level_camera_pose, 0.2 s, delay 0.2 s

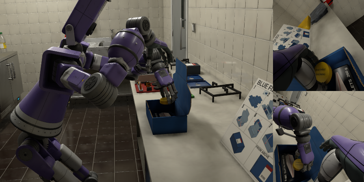R 80 246 1211, 11 98 14, 64 -18 75, 96, tips 15 -17 120, 21 110 122, 4 111 123, -13 112 119. L 123 422 1296, 19 98 7, -34 0 94, 50, tips 14 -13 124, 21 -80 126, 4 -76 125, -12 -72 122. Base. Camera 1420, -1 28 96, 100 4 0
R520562553511598514564482575096t500500500i500500500m500500500r500500500 L531606574519598507466500594050t500500500i500500500m500500500r500500500 B500500500

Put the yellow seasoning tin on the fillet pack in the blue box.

L531623573519598506466500594036t500488499i500508499m500504499r500499500
